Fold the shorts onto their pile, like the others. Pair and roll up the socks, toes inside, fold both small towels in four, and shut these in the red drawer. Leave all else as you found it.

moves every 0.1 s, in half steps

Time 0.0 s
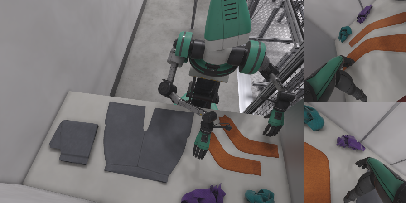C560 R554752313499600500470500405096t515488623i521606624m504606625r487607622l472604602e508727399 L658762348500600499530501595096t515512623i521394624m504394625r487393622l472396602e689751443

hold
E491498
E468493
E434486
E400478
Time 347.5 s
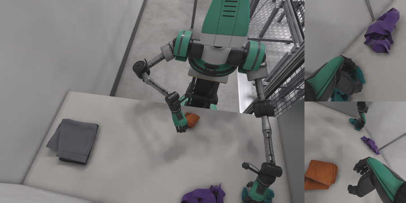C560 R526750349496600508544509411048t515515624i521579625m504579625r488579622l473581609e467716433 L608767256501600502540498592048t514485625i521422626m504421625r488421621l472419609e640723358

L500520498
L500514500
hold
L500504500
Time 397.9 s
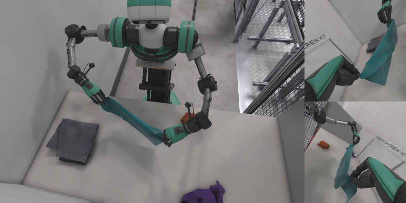C560 R413711376527593476571464439000t516537626i522550626m507553627r488547622l473549609e361675482 L502712316464593490589537527000t515454623i522447626m504455623r487453622l472451609e567713395

R505532528504502502500 L513538527502500496500
R504536524504500502500 L513538529502500496500
R506540520502500502500 L513538529502500496500
R505544516502500504500 L513534527
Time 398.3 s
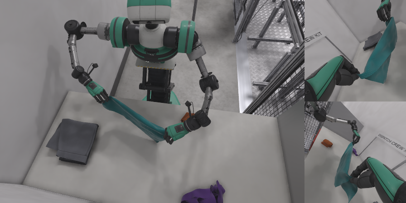C560 R414720382525594478571466438000t515537626i522550626m507553627r488547622l473549609e362671486 L505721322467594490590534527000t515453623i522447626m504455623r487453622l472451609e572718401

R505546512502500504500 L513532527502500498500
R501548506504498504500 L513532529502500498500
R496546496504498504500 L513532531502500496500
R485542485502496504500 L513532531
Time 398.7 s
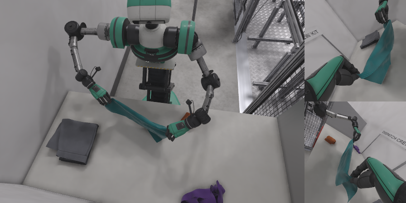C560 R414730383523595481572470438000t516537626i522550626m507553627r488547622l473549609e362674484 L508728328469595491591532528000t515453623i522447626m504455623r487453622l472451609e576722407

R480538478502496504500 L511530531
R477536472502496504500 L511530531502500498500
R481534470502496504500 L511530533502500496500
R481530466 L509532533502498496500
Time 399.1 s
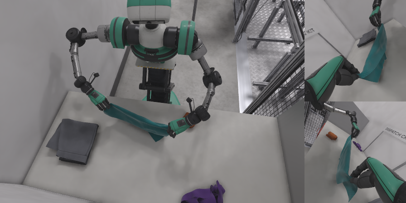C560 R410737378522596483575472440000t516537626i522550626m507553627r488547622l473549609e361682478 L510734334471595491591530528000t515453623i522447626m504455623r487453622l472451609e580725413

R482526461502498504500 L509530535502498496500
R482524460e506534459 L509530535502498496500
R484522459500498502500 L507528533
R486520457500496502500 L507530533502498498500
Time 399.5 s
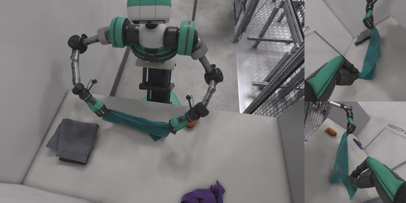C560 R406743370521597484576474440000t516537626i522550626m507553627r488547622l473549609e363690471 L512740341473596491591528530000t515453623i522447626m504455623r487453622l472451609e584726420

R490524457502496504500 L507530533502498496500
R492522457 L505530536502496496500
R494522456500498504500 L505528536502496496500
R496522456500496504500 L505528536504496496500
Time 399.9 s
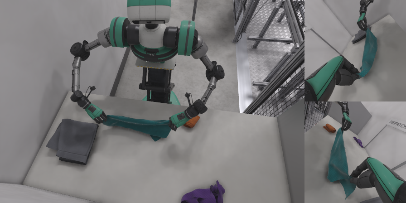C560 R404747362519597486578476442000t516537626i522550626m507553627r488547622l473549609e366697461 L513746348476597492591526532000t515453623i522447626m504455623r487453622l472451609e588727428

R500522456 L505528536504496496500
R504518457502498502500 L503526534502496496500
R505514463500498504500 L503522528502496496500
R504510474500498504500 L502516522
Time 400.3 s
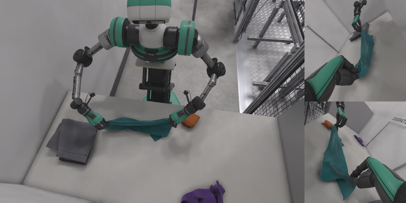C560 R404752352518598488580478443000t516537626i522550626m507553627r488547622l473549609e370702452 L514752355479598493591522535000t515453623i522447626m504455623r487453622l472451609e590728434

R502508482 L501510514500498498500
L501506508
hold
hold
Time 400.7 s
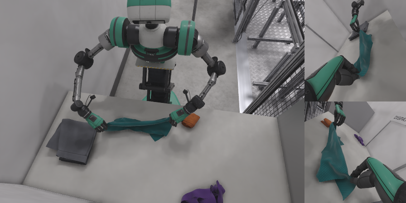C560 R404753350517598488580479444000t516537626i522550626m507553627r488547622l473549609e371703449 L514754357480598492591521536000t515453623i522447627m504455623r487453622l472451609e591728436

R500500500
hold
hold
hold
R500504496500504500500 L499504506
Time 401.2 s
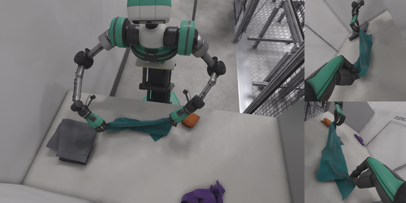C560 R404753350517598488580479444000t516537626i522550626m507553627r488547622l473549609e371703449 L514754357480598492591521536000t515453623i522447627m504455623r487453622l472451609e591728436

R501512490498508498500 L499510512502498498500
R502522484498512498500 L500520518502496496500
R504526482498514496500 L498524522502494496500
R504528480498516496500 L498528526502494496500
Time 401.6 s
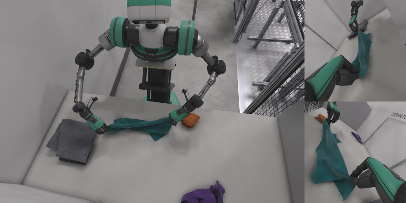C560 R405757347517597486575477438000t515537626i522550626m507553627r488547622l473549609e372705449 L514758360482598493590519539000t515453623i522447627m504455623r487453622l472451609e592728439

R504528480496518496500 L498528526502494496500e499508528
R506528481496518498500 L498528526502494496500
R508526481498518498500 L496528526502492496500
R508522483498516498500 L496524524502492496500
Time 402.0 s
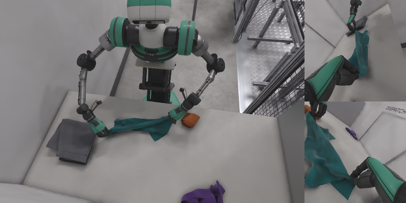C560 R406763343517597481566475430000t515537626i522550626m507553627r488547622l473549609e374708448 L514763366485599493589516543000t515453623i522447627m504455623r487453622l472451609e592729445

R509520487496514498500 L498522520502492496500
R507516491496510498500 L497516514
R505510493498506498500 L499512512500496498500
R502504496
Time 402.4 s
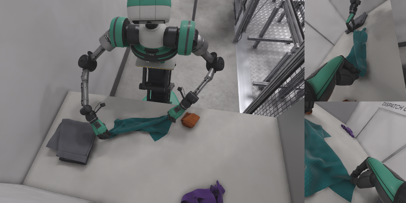C560 R407766340517596478560472425000t515537626i522550626m507553627r488547622l473549609e375710448 L513767369488599493587514547000t515453623i522447627m504455623r487453622l472451609e592730448

R502502498500502500500 L500502502
R500500500
hold
hold
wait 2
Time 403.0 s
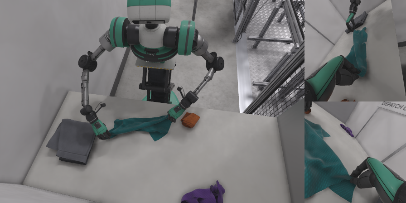C560 R407767340517596478560472425000t515537626i522550626m507554627r488547622l473549609e375710448 L513767369488599493587514547000t515453623i522447627m504455623r487453622l472451609e592730449

Rt505542477i497479489m498486492r500501500l499501500 Lt505468481i497525488m501504497r500499500l500499500
Rt503525488i498494497m498497496r499508501l499506501 Lt503485492i498511495m500493501r499491501l498492502
Rt501496498i500515502m499510498r499519501l498520502 Lt500515501i500490500m499480503r499482501l498480502
Rt501476500i500524500m502523500r499527500l500527500 Lt500528502i500478500m499469504r499474501l500473500
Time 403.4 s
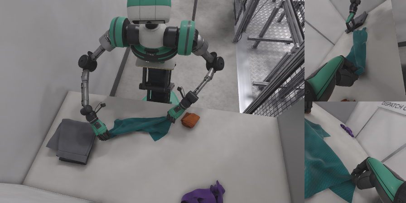C560 R407767340517596478560472425002t515541623i521558627m504558625r487560623l471562611e375710448 L513767369488599493587514547000t515457623i522442626m504443624r486440623l470437611e592730449

Rt501471501i500522499m501519500r500520500l501520499 Lt501531502i499479499m500474503r501483500
Rt500480501i500515498m500515500r501509499 Lt500523500i499484498m500486499r502491499
Rt500493500m500507500r501505499l501506499 Lt500509500i499494499m500496499r501494499l501495499
Li500498500
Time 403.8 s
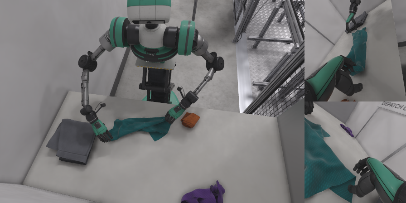C560 R407767340517596478560472425047t515516624i521578625m504577625r487576622l472578610e375710448 L513767369488599493587514547047t515485624i521422625m504423625r488425622l472421609e592730449

hold
Rt500501500 Lt500499500
Ri500499500
R500498500 L500498500
R500496500 L500496500
R500494500 L500494500
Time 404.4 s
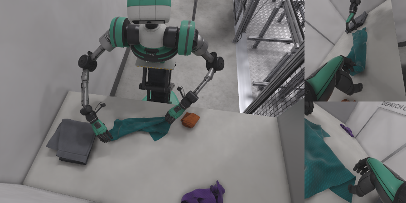C560 R407766340517596478560472425046t515516624i521577625m504578625r487577622l473580609e375710448 L513767369488599493587514547046t515484624i521422626m504423625r487422622l472420609e592730449

L500494500
R500496500
R500494500e496490498 L500492500
R500488500 L500484500
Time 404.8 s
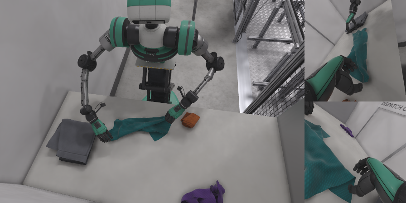C560 R407765340517596478560472425046t515516624i521577625m504578625r487577622l473580609e375709448 L513766369488599493587514547046t515484624i521422626m504423625r487422622l472420609e592729448

R500480502 L500470498
R498472504 L499458494
R498464504 L497450486502496500500
R497462506502498502500 L488452477502486498500
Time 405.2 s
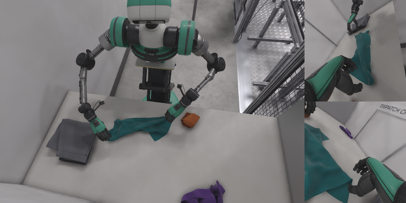C560 R407759341517596478560472425046t515516624i521577625m504578625r487577622l473580609e373706449 L513757367488599494586513549046t515484624i521422626m504423625r487422622l472420609e592728445

R495464511506496503500 L477458468504480496500
R495468515509494505500 L470468463504478496500
R494470517509492507500 L468476457502478496500
R492474523509492507500 L466484457502480496500
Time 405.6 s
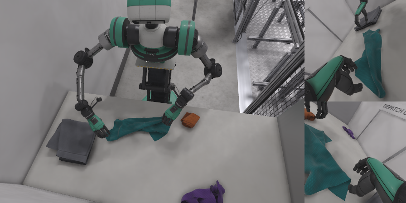C560 R406753344514598484564479426046t515516624i521577625m504578625r487577622l473580609e371702449 L507751359492600494578510562046t515484624i521422626m504423625r487422622l472420609e586732436

R490476525509492507500 L466488455502480496500
R491484529509492507500 L467494453502480496500
R491490529509492507500 L467498451502482498500
R489498529509492507500 L467500451504482498500
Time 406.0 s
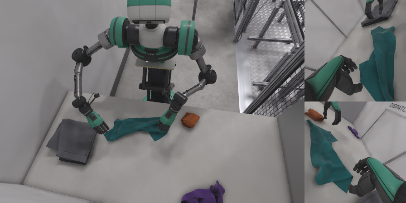C560 R403750350509599491569487429046t515516624i521577625m504578625r487577622l473580609e369699452 L500750350495600496569506572046t515484624i521422626m504423625r487422622l472420609e576734425

R489502529509494507500 L469502453504484498500
R489504529507494507500 L474502456502486496500
R490504525507496505500 L479504464500488498500
R494504519504496504500 L485502473500490498500
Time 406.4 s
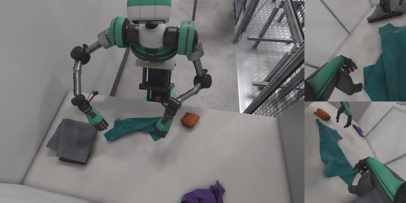C560 R401750355505600495572493431046t515516624i521577625m504578625r487577622l473580609e367697454 L495751342497600498562504578046t515484624i521422626m504423625r487422622l472420609e567735418

R495504513 L490502483
R497502506 L495500490500496500500
R498500502502500500500
hold
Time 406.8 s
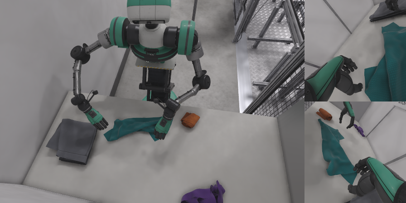C560 R400751357504600497573495431046t515516624i521577625m504578625r487577622l473580609e367697455 L494751339498600498559503581046t515484624i521422626m504423625r487422622l472420609e565734416

hold
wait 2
E496511
E488533
E480557
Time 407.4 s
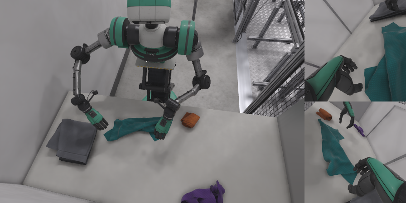C560 R401751357504600497573495431046t515516624i521577625m504578625r487577622l473580609e367697455 L494751339498600498559503581046t515484624i521422626m504423625r487422622l472420609e565735416

E477565
E482551
hold
hold
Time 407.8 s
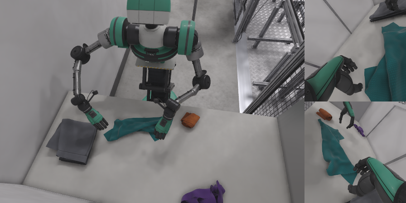C560 R401751357504600497573495431046t515516624i521577625m504578625r487577622l473580609e367697455 L494751339498600498559503581046t515484624i521422626m504423625r487422622l472420609e565735416

hold
hold
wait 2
R498502492500494502500t500502500i500499500m500499500r500498500l500499500 L495504495500496500500t500498500i500502500m500502500r500502500l500502500
R497504484500488502500t500504500l500498500 L486508491500490498500t500496500m500501500l500503500
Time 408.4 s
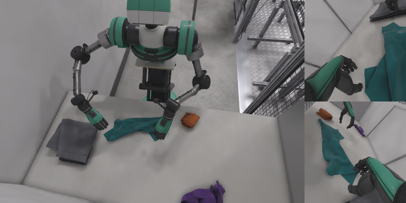C560 R400751356504600497574495432045t515517624i521577625m504577625r487577622l473580609e367697454 L494751339498600498558503581046t515484624i521423626m504423625r487423622l472420609e564735416

R495510474500480502500t501514498i500494500m500496500 L479514486500484498500t501486498i500507499m500503499
R494518469500474502500t500503500i500499500m500499500 L474520483500480500500t500496500i500503500m500501500
R492526467501472504500t500497500m500499500l500499500 L474526483500476500500t500502500i501500500
R492530471501472504500i500502500 L477528484500476498500i500498501
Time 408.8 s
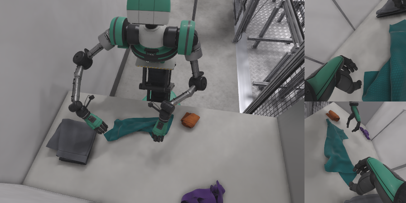C560 R399755351503600498584497446037t515523624i521574625m504575625r488576622l473578609e372700444 L489755336499600498547502588036t515477624i521427625m504425625r487424622l472423609e558736415

R493532477501472504500 L481530487500476498500i500498500
R494536481500474502500 L484534489500478500500t500502500
R495538485500478502500 L488536492500484500500
R496540489500484502500 L493536493500490498500
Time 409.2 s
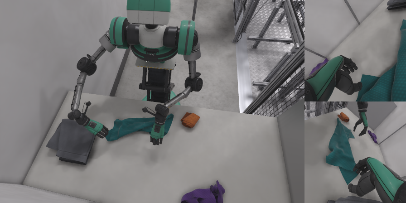C560 R398761347502600499592498460041t515519624i521575625m504575625r487576622l472577609e380703434 L486761333499600499534502594041t515481624i521425625m504425625r487424622l472423609e552737415

R497538493498490502500 L495532497500494500500
R495532495498494502500 L498528498500494500500
R495524497500496500500 L498520498
R500516498500496500500 L498512498500498500500
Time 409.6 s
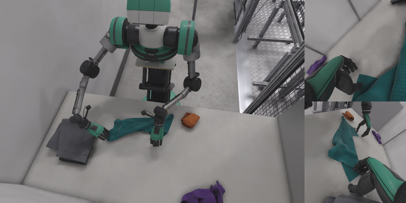C560 R397769345502600499595498468041t515519624i521575625m504575625r487576622l472577609e385705430 L485768332500600499529501596041t515481624i521425625m504425625r487424622l472423609e550738416

R500508498 L500506500
hold
hold
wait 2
R500500500 L500500500
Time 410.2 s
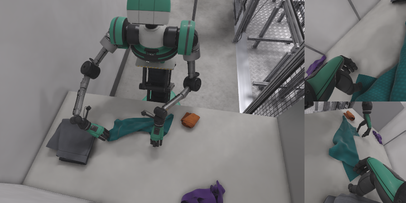C560 R397770345501600499595499469041t515519624i521575625m504575625r487576622l472577609e385705429 L485769332500600499529501596041t515481624i521425625m504425625r487424622l472423609e550738417

R500502500 L500502500
R500506500 L500504500
R500506500 L500506500
R500506500 L500508500
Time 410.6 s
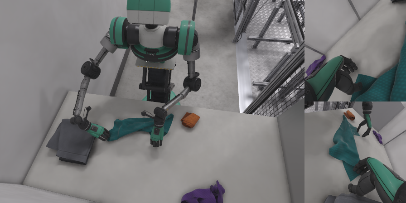C560 R397771345501600499595499469041t515519624i521575625m504575625r487576622l472577609e386705429 L485770332500600499529501596041t515481624i521425625m504425625r487424622l472423609e550738417

R500506500 L500508500
R500508502 L500506500
R502508502 L500506500
R502506500 L500506502
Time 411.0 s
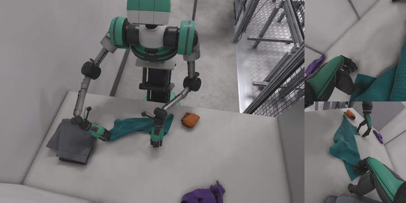C560 R397773345501600499595499469041t515519624i521575625m504575625r487576622l472577609e386706428 L485771332500600499529501596041t515481624i521425625m504425625r487424622l472423609e550739417

hold
R500502500
Rt499500500
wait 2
R500504500 L500504500
L500506500
R500506500 Lt500501501
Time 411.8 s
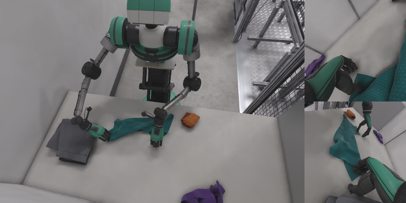C560 R397773345501600499595499469041t515519624i521575625m504575625r487576622l472577609e387706428 L485772332500600499529501596041t515481624i521425625m504425625r487424622l472423609e550739417

hold
Rt499501501 Lt500502501
hold
Rm500500501
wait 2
R500508500500500502500m500500499 L500508498502500498500t500503500
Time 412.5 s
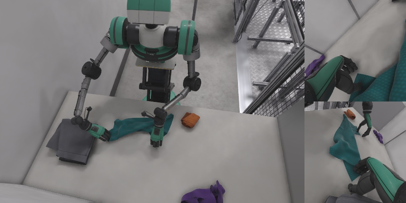C560 R397773345501600499595499469041t515519625i521575625m504575626r487576622l472577609e387706428 L485772332500600499529501596040t515480625i521425625m504425625r487424622l472423609e550739417

Rt499500499 L500508498504500497500
R500506500500500502500
hold
R498506500
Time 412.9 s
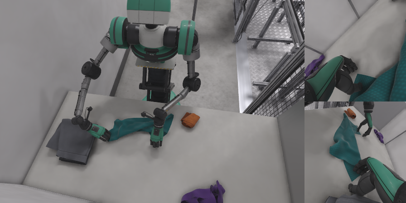C560 R397773345499600499595500469041t515519624i521575625m504575625r487576622l472577609e387706428 L484772332500600500529500596042t515482625i521425625m504425625r487424622l472423609e549738416

Rm500500501
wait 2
Ri500500501
R498508500502500500500m500501501 Lt501500499
R498508500502500498500t501500500i499500501
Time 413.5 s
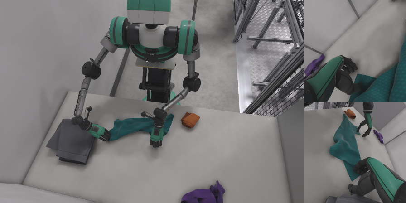C560 R397773345501600499595499469041t515519624i521575626m504575625r487576622l472577609e387706428 L484772332500600500529500596042t515482624i521425625m504425625r487424622l472423609e549738416

Lt501500500
L502508500
Lt500499500
Li500500501
Ri500500499 Lt499499500
hold
Rt501500501
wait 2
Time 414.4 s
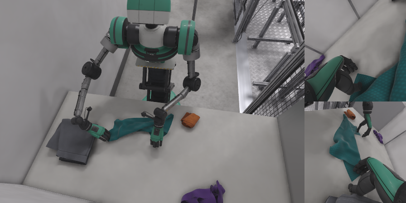C560 R397773345501600499595499469040t515519625i521574625m504575625r487576622l472577609e387706428 L485772332500600500529500596041t515481624i521425626m504425625r487424622l472423609e550738417

L502508500500500500500
R498508500 Li499500499
L500508500500500500500
Rt501499500m500502500 L500508500t500501500
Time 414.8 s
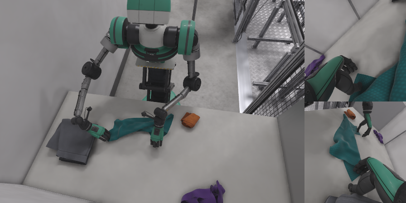C560 R397773345501600499595499469040t515520625i521574625m504575625r487576622l472577609e387706428 L485772332499600499529501596040t515481624i520426625m504425625r487424622l472423609e550739417

hold
Li501500500
Rt500498500m500501500 Lt501501501
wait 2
Rt500504500i500496500m500496500r500495500l500495500 Lt500496500i500504500m500505500r500506500l500505500
Lt500495500
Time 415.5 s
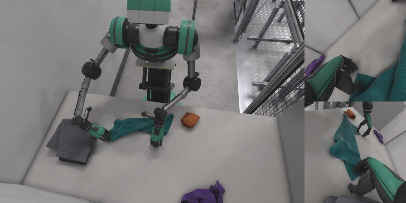C560 R397773345500600499595499469038t515520624i521573625m504574625r487573622l472575609e387706428 L485772332500600499529501596038t515480624i521428625m504427625r487427622l472425609e550739417

Rt500505500i500496500m500495500r500495500l500495500 Li500504500m500505500r500506500l501505500
R500506500t500505500i500496500m500496500r500495500l500495500 Lt500495500i500504500m500505500r500506500l501505500
Rt500505500i500496500m500496500r500495500l500495500 L502506498t501495500m500505500r500506500l500505500
Rt500506500i500496500m500496500r500495500l500495500 Lt501495500i500504500m500505500r500506500l500505500
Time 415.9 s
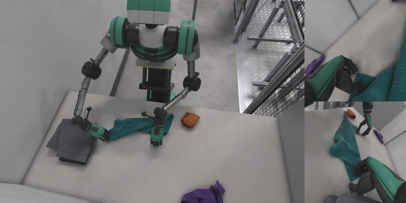C560 R396773345500600500595500469031t515522625i520568625m504569625r488567622l472568609e387706428 L485772333500600499529501596028t515476625i521432625m504434625r487435622l472432609e550739417

Ri501496500m500496500r500495500l500495500 Lt501495500i500504500m500505500r500506499l500505500
Rt500507499i501496500m500496500r500495500l500495500 Lt500495500m500505500r500506500l500505500
Rt500508499i500496500m500496500r500495500l500495500 Lt500494500i500504500m500505500r500506500l500505500
Ri500496500m500496500r500495500l500495500 Lt500494500i500504500m500505500r500505500l500505500
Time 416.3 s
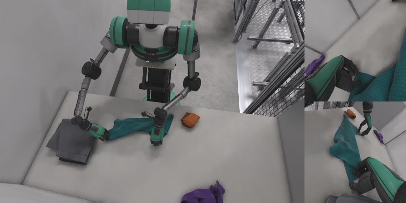C560 R397773345500600500595499469021t515527624i521563625m504564625r488561622l472562609e387706428 L485772332500600499529501596018t515472625i521437625m504440625r487442622l472438609e550739417

Rt500505500i500496500m500496500r500495500l500494500 Lt500494500m500505500r500506500l500505500
Rt500505500i500496500m500496500r500495500l500494500 Lt500494500i500504500m500505500r500506500l500505500
R500508500t500505500i500496500m500496500r500495500l500494500 L500508500t500493500i500504501m500505500r500506500l500505500
Rt500506500i500496500m500496500r500495500l501494500 Lt500493499i500504500m500505500r500506500l500505500
